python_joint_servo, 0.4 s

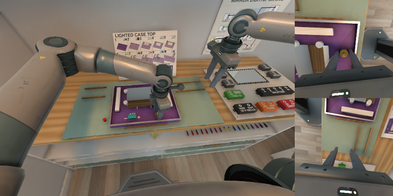R joints 118 65 -115 115 -80 85 -41, 518 -396 172, 0 0 -100, 100 -5 0, 50. L joints 91 0 -103 104 88 -77 -158, 450 -121 34, 0 0 -100, -99 -13 0, 42. Torso joints 655. Base. Camera 131 -15 574, 63 -10 -77, -15 -99 0
right.servo_j([2.053, 1.138, -2.010, 2.002, -1.393, 1.491, -0.707])
right.gripper.move(0.050)
left.servo_j([1.597, -0.004, -1.806, 1.823, 1.537, -1.336, -2.753])
left.gripper.move(0.042)
torso.move(0.655)
base.move(0.000, 0.000, 0.000)

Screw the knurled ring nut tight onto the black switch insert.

left.servo_j([1.584, -0.001, -1.791, 1.822, 1.530, -1.351, -1.770])
